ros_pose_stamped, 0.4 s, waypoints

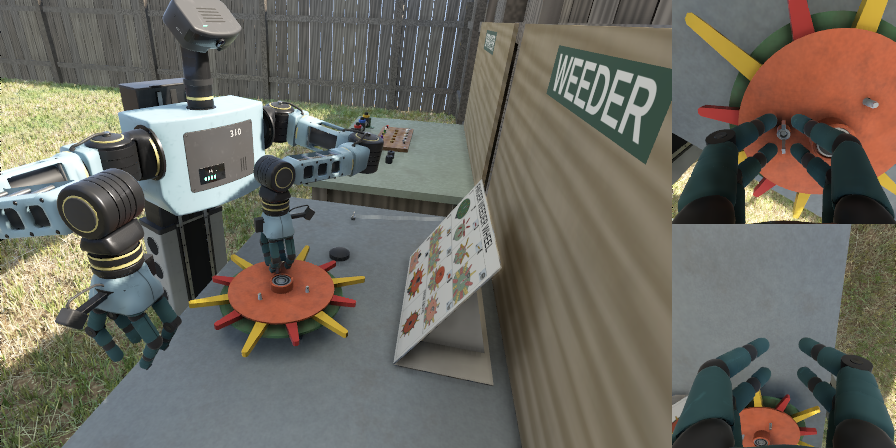R 434 -408 198, 2 -1 -100, -92 -39 -1, 30, tips 19 -23 131, 19 23 131, -19 23 131, -19 -23 131. L 320 -28 105, 0 0 -100, 90 -44 0, 14, tips 18 15 130, 19 -15 131, -19 -15 131, -19 15 131. Base. Camera 898 -578 619, -53 71 -46, 79 61 3
right_pose: {position: {x: 0.4337, y: -0.4081, z: 0.1980}, orientation: {x: -0.833, y: 0.554, z: -0.011, w: 0.000}}
right_gripper: {position: 0.0296}
right_thumb: {thumb_x: 0.0186, thumb_y: -0.0228, thumb_z: 0.1311}
right_index: {index_x: 0.0186, index_y: 0.0231, index_z: 0.1309}
right_middle: {middle_x: -0.0186, middle_y: 0.0228, middle_z: 0.1310}
right_ring: {ring_x: -0.0186, ring_y: -0.0228, ring_z: 0.1310}
left_pose: {position: {x: 0.3204, y: -0.0277, z: 0.1045}, orientation: {x: 0.847, y: 0.531, z: -0.001, w: 0.001}}
left_gripper: {position: 0.0138}
left_thumb: {thumb_x: 0.0185, thumb_y: 0.0149, thumb_z: 0.1305}
left_index: {index_x: 0.0186, index_y: -0.0151, index_z: 0.1311}
left_middle: {middle_x: -0.0186, middle_y: -0.0149, middle_z: 0.1309}
left_ring: {ring_x: -0.0186, ring_y: 0.0152, ring_z: 0.1308}
base: {forward: 0.0000, left: 0.0000, turn_left: 0.000}

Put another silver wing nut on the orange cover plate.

right_pose: {position: {x: 0.4336, y: -0.4075, z: 0.1979}, orientation: {x: -0.833, y: 0.554, z: -0.011, w: 0.000}}
right_gripper: {position: 0.0294}
right_thumb: {thumb_x: 0.0186, thumb_y: -0.0229, thumb_z: 0.1311}
right_index: {index_x: 0.0186, index_y: 0.0226, index_z: 0.1308}
right_middle: {middle_x: -0.0186, middle_y: 0.0221, middle_z: 0.1306}
right_ring: {ring_x: -0.0186, ring_y: -0.0226, ring_z: 0.1308}
left_pose: {position: {x: 0.3152, y: -0.0058, z: 0.1302}, orientation: {x: 0.847, y: 0.531, z: -0.001, w: 0.001}}
left_gripper: {position: 0.0175}
left_thumb: {thumb_x: 0.0185, thumb_y: 0.0170, thumb_z: 0.1309}
left_index: {index_x: 0.0186, index_y: -0.0172, index_z: 0.1311}
left_middle: {middle_x: -0.0186, middle_y: -0.0170, middle_z: 0.1308}
left_ring: {ring_x: -0.0186, ring_y: 0.0173, ring_z: 0.1308}
base: {forward: 0.0000, left: 0.0002, turn_left: 0.000}
